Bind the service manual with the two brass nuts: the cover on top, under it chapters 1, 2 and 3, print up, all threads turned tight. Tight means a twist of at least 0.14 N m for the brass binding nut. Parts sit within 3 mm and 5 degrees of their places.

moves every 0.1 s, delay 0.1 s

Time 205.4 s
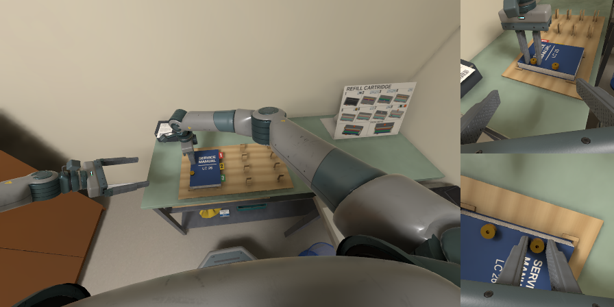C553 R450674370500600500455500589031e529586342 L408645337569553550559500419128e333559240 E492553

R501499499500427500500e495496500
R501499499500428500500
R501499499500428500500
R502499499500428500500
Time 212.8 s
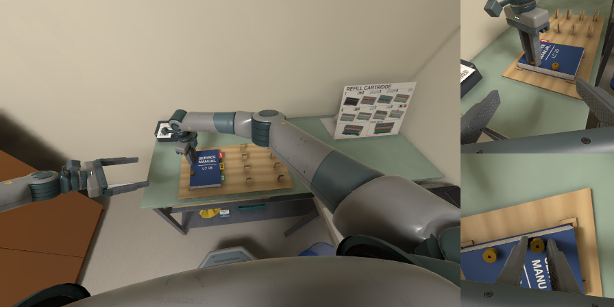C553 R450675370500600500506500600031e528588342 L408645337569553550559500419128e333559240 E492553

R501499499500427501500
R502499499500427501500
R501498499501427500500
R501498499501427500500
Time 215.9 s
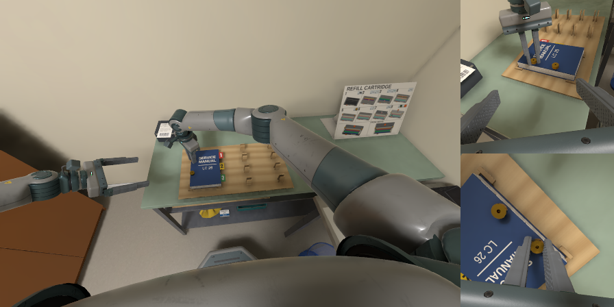C553 R450674370500600500449500586020e529586342 L408645337569553550559500419128e333559240 E492553

R502499499499573500500
R502499499499573500500
R502499499499573500500e497512494
R502499499499573500500
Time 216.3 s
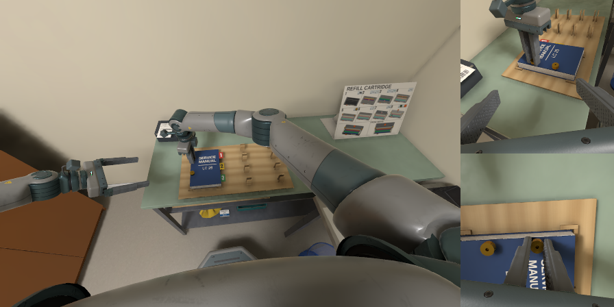C553 R450674370500600500530500595020e529589341 L408645337569553550559500419128e333559240 E492553

R502499499500573500500
R502499498500573500500
R502499498500573500500
R502499498499573500500
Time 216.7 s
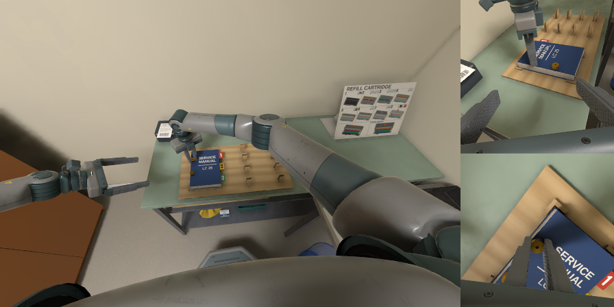C553 R450675370500600500591500542020e529593340 L408645337569553550559500419128e333559240 E492553

R502499498499572500500
R502499498499572500500
R501499498500573500500
R501499498500573500500
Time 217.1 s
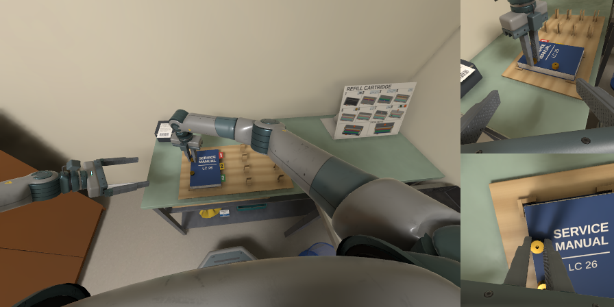C553 R450675370500600500592500461020e529597338 L408645337569553550559500419128e333559240 E492553

R501499498499573500500
R501499498499570500500e493515490
R501499499499556500500
R501499499500539500500
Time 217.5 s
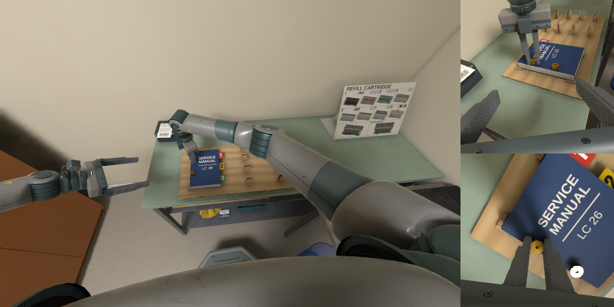C553 R450675370500600500544500410020e528600336 L408645337569553550559500419128e333559240 E492553

R501499499500521500500
hold
R501499499
hold
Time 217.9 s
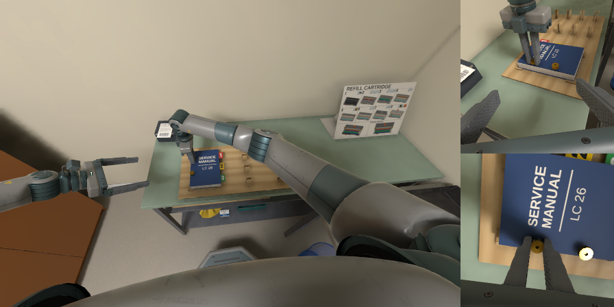C553 R450674370500600500511500401020e528602335 L408645337569553550559500419128e333559240 E492553

hold
R501499499500501500511
hold
hold
hold
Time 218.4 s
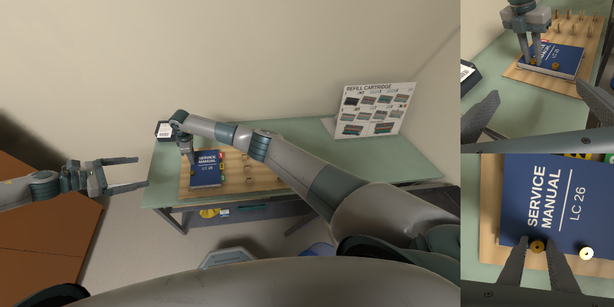C553 R450675370500600500510500400031e528602335 L408645337569553550559500419128e333559240 E492553

R501499499500487500500
R501499499500465500500
R501498499500452500500
R502498499500453501500
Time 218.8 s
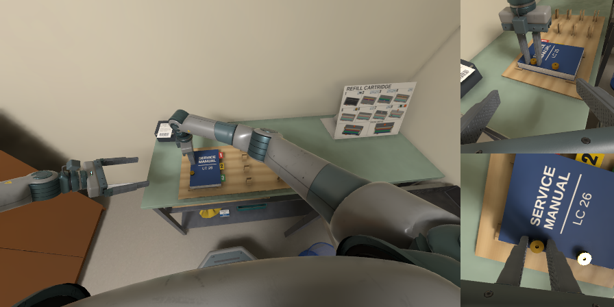C553 R450675370500600500538500407031e528600336 L408645337569553550559500419128e333559240 E492553

R502499499500467501500
R502499499500482501500
hold
R501498499500498500500
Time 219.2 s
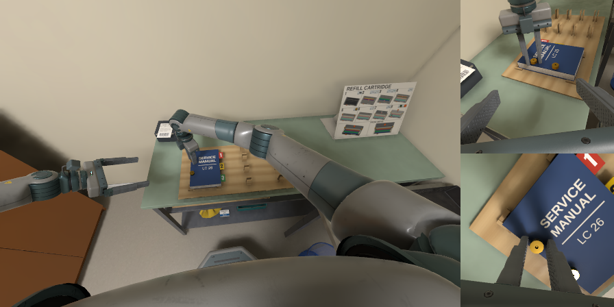C553 R450675370499600499563500422031e529599337 L408645337569553550559500419128e333559240 E492553

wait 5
R501498499
hold
hold
R501499499501500500483
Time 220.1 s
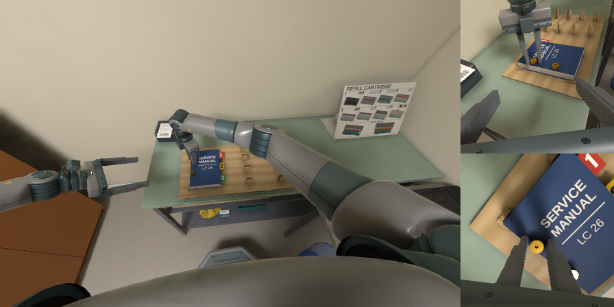C553 R450674370500600499563500423031e528599337 L408645337569553550559500419128e333559240 E492553

hold
hold
hold
R501499499500510500493
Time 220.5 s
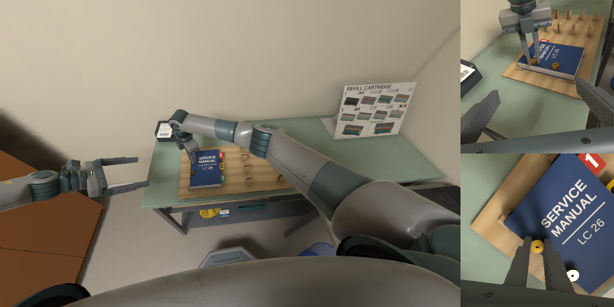C553 R450674370500600500563500423020e529599337 L408645337569553550559500419128e333559240 E492553

R501499499500528500504
R501499499500535500500
R502499499500527500500
R502499499500514500500
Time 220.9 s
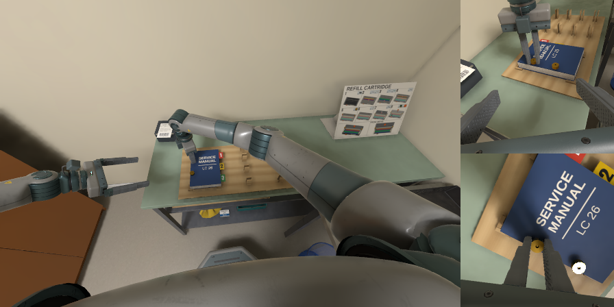C553 R450674370500600500538500408020e528600336 L408645337569553550559500419128e333559240 E492553

hold
hold
hold
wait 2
R501499498500501500530
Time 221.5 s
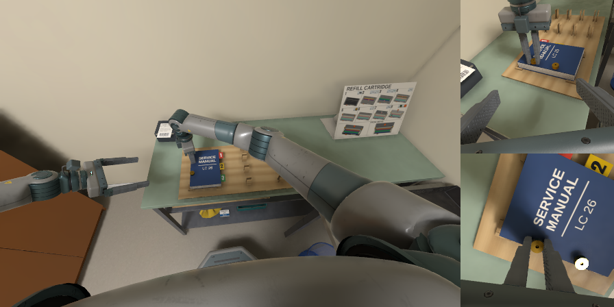C553 R450674370500600500534500406020e528601336 L408645337569553550559500419128e333559240 E492553

hold
hold
hold
R501493500
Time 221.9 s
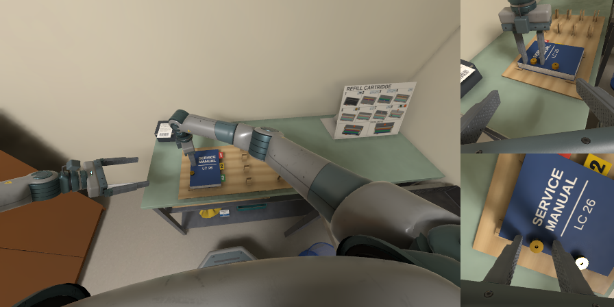C553 R450674370500600500534500406050e528601336 L408645337569553550559500419128e333559240 E492553

R501482500
R503468499501499501500
R506455497501498501500
R516451492504495502500
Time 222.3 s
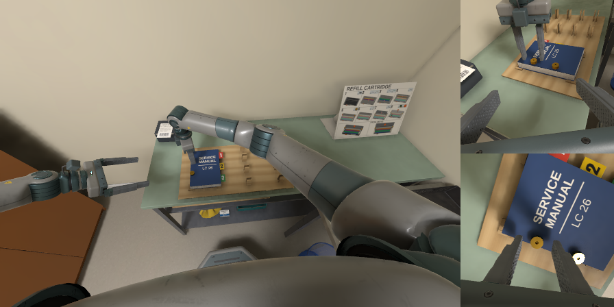C553 R450666370499600501534501406050e531598338 L408645337569553550559500419128e333559240 E492553

R529454486507490504500
R542464480511486505500
R549473476513483506500
R552479473514482506500
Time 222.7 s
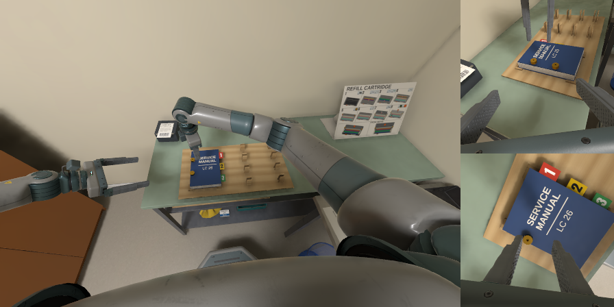C553 R459654366494599509544511411050e543596341 L408645337569553550559500419128e333559240 E492553

R553481472514481507500
R553482472514481507500
R553482472514481506500
R552482472514482506500
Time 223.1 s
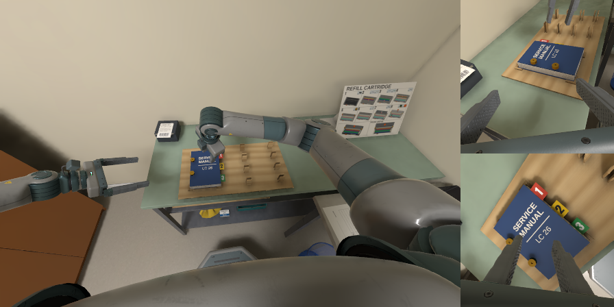C553 R476648357483596524560529425050e568598341 L408645337569553550559500419128e333559240 E492553

R552482472514481506500
R548483474513483506500
R540486477511486505500
R528490484507490504500
